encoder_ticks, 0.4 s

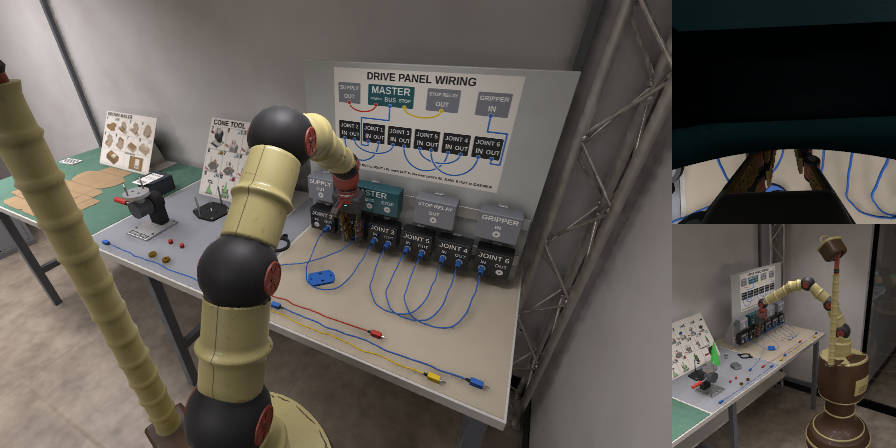R joints -25 26 16 81 -3 45 12, 674 291 84, 19 5 -98, 25 -97 0, 24. Torso joints 103. Base. Camera -60 -323 736, 62 58 -54, 67 -74 -3
1763,2341,2234,2972,2015,2563,2188,24,103,0,0,2048

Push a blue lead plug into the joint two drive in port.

1716,2280,2242,3026,2010,2561,2209,24,103,0,0,2048
